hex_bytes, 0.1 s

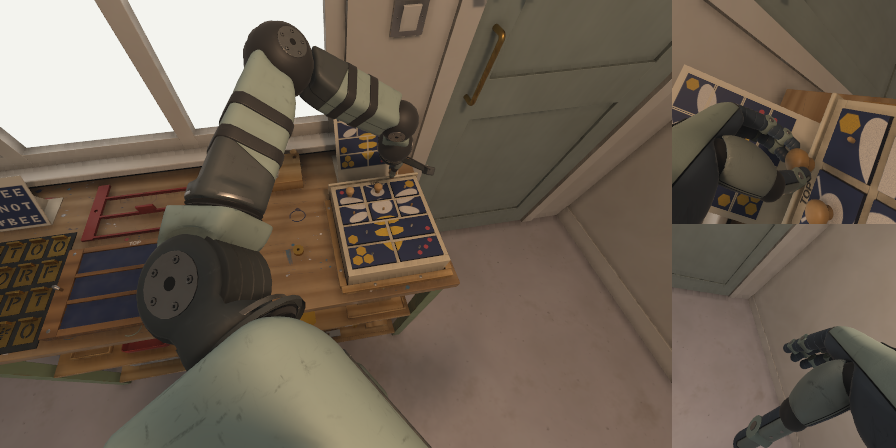R 518 357 -71, 0 100 0, 73 0 69, 81, tips 13 -10 103, 18 89 104, 3 90 105, -11 90 102. L 153 577 522, -2 100 0, -28 0 -96, 16, tips 13 -24 104, 19 -53 105, 5 -52 105, -8 -36 47. Base. Head 47 58. Camera 715, 0 85 52, 100 0 0

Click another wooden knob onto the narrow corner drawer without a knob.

7FB8008028008008000008008008008008008008008008008008008008807F3850800800800FED8007E67F280080C7F380080E7FB800800800800800800800800
